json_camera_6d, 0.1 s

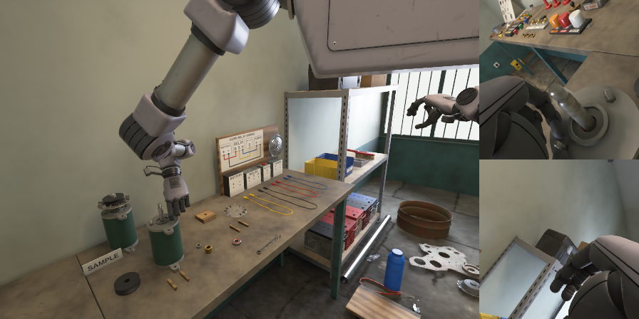R 599 -137 786, -3 41 91, -10 -91 40, 36, tips 15 22 124, 23 73 126, 5 73 125, -11 40 66, -27 38 59. L -223 198 791, 5 96 28, -36 -25 90, 4, tips 16 -33 109, 22 -60 110, 5 -44 74, -11 -40 66, -27 -38 59. Base. Camera 556, -6 -96 -29
{"right": {"position": [0.599, -0.137, 0.786], "rotation": [-0.994, 0.081, -0.073, -0.104, -0.910, 0.401], "gripper": 0.036, "thumb": [0.015, 0.022, 0.124], "index": [0.023, 0.073, 0.126], "middle": [0.005, 0.073, 0.125], "ring": [-0.011, 0.040, 0.066], "little": [-0.027, 0.038, 0.059]}, "left": {"position": [-0.223, 0.198, 0.791], "rotation": [-0.932, 0.150, -0.331, -0.359, -0.247, 0.900], "gripper": 0.004, "thumb": [0.016, -0.033, 0.109], "index": [0.022, -0.060, 0.110], "middle": [0.005, -0.044, 0.074], "ring": [-0.011, -0.040, 0.066], "little": [-0.027, -0.038, 0.059]}, "base": [0.000, 0.000, 0.000]}

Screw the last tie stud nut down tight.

{"right": {"position": [0.598, -0.137, 0.786], "rotation": [-0.994, 0.080, -0.076, -0.104, -0.910, 0.401], "gripper": 0.036, "thumb": [0.015, 0.021, 0.124], "index": [0.023, 0.073, 0.126], "middle": [0.005, 0.073, 0.125], "ring": [-0.012, 0.040, 0.065], "little": [-0.027, 0.038, 0.059]}, "left": {"position": [-0.224, 0.198, 0.792], "rotation": [-0.807, 0.216, -0.550, -0.588, -0.203, 0.783], "gripper": 0.004, "thumb": [0.016, -0.033, 0.109], "index": [0.022, -0.060, 0.110], "middle": [0.005, -0.043, 0.074], "ring": [-0.011, -0.040, 0.066], "little": [-0.027, -0.038, 0.060]}, "base": [0.000, 0.000, 0.000]}
